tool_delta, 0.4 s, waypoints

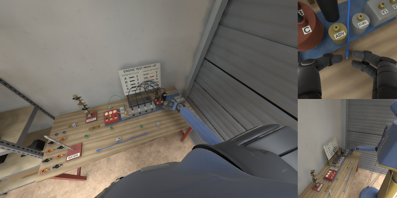R 231 968 694, 10 88 47, 98 0 -21, 23, tips 0 -23 158, 15 22 160, -15 22 160. Base. Camera 1011, 0 75 66, 100 0 0

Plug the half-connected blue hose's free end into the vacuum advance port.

R503500546500507499499t500499501i500500500m500500500 B500500500
